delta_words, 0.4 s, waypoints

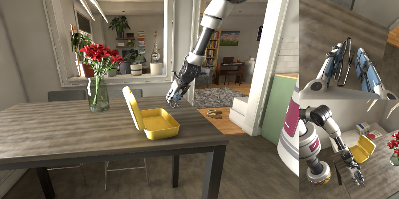R 138 273 854, -22 75 63, 94 0 33, 43. Camera 321, -1 31 95, 100 2 0

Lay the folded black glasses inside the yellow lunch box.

R left 9 up 62 near 20 tipaway 0 close 11
